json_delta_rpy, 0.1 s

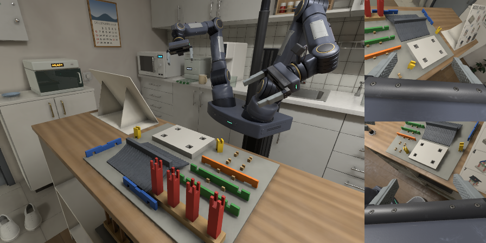R 410 -108 1202, 29 70 -65, 83 -53 -19, 110. L 367 359 1129, 75 -45 -49, -29 -88 37, 110. Base. Camera 855 779 1269, -43 -82 -38, -89 46 1

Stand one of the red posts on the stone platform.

{"right": {"position": {"x": -0.2, "y": 1.4, "z": 0.2}}, "left": {"position": {"x": -0.2, "y": 1.3, "z": -0.4}}, "base": {"forward": -0.1, "left": 26.1, "turn_left": -2.9}}
